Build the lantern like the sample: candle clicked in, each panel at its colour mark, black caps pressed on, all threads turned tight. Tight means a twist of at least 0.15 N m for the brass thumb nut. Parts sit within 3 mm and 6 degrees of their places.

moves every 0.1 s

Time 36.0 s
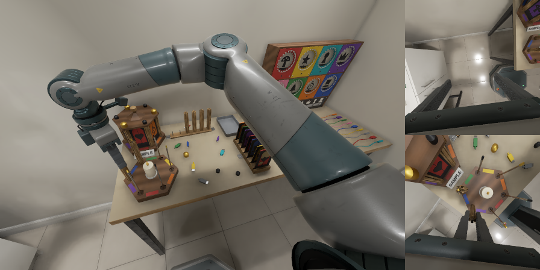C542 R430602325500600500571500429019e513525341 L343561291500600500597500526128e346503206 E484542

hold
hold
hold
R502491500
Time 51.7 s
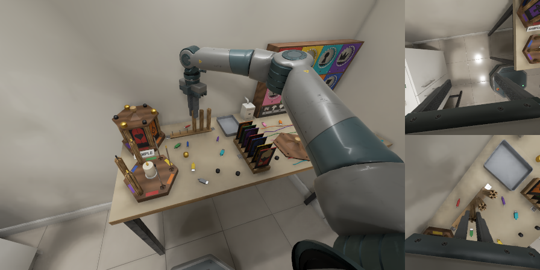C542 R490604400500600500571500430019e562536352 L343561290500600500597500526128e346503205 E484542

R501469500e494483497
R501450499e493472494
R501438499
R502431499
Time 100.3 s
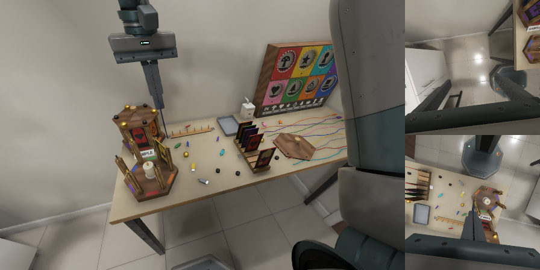C542 R467555340501600500405501469001e550481325 L343561291500600500597500526128e346503206 E484542

R449498491500525501500
R449498491501525501500
R448498490501525501500e445498482
R449499490501525501500e444501481
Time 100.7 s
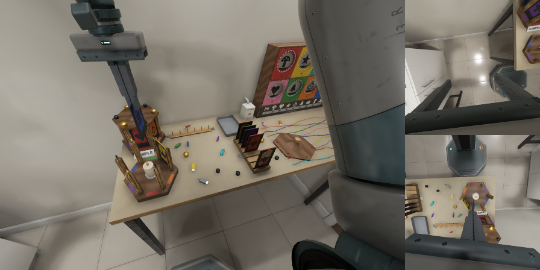C542 R450555337501600500400501497001e533480321 L343561291500600500597500526128e346503206 E484542

R450504491500525501500e446505482
R454510492500523501500
R466517494500517501500
R479521496501511500500
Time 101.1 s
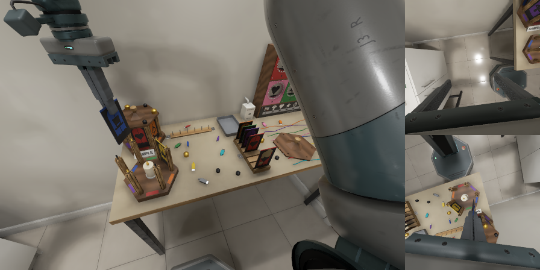C542 R435557335500600500402501522001e518481316 L343561291500600500597500526128e346503206 E484542

R490517497
hold
hold
R501500499500500501500
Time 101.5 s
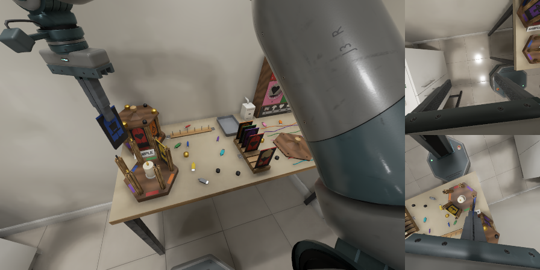C542 R432562335501600500404501527001e515483316 L343561291500600500597500526128e346503206 E484542

hold
hold
R502506498
R502513498
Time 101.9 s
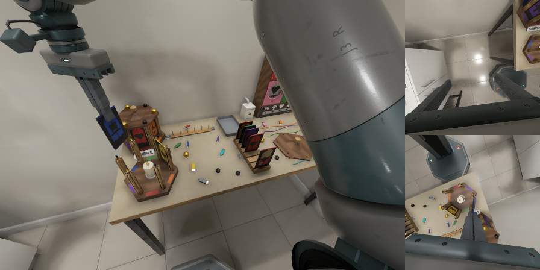C542 R432562335500600500404500526001e515483316 L343561291500600500597500526128e346503206 E484542

R502516498
R502516499
R501515499
R502516499
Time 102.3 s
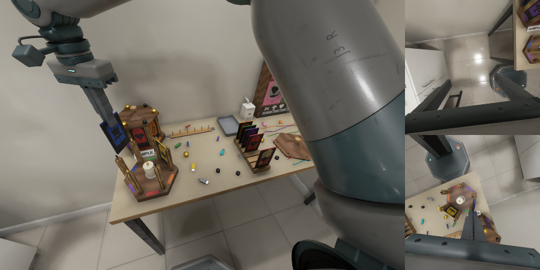C542 R432567334500600500404500527001e515484318 L343561291500600500597500526128e346503206 E484542

R502514499
R501511499
R501506499
hold
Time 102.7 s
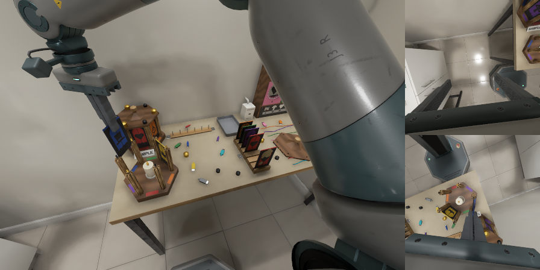C542 R432571334500600500404500526001e514485319 L343561291500600500597500526128e346503206 E484542

hold
hold
R502512499
R502526499
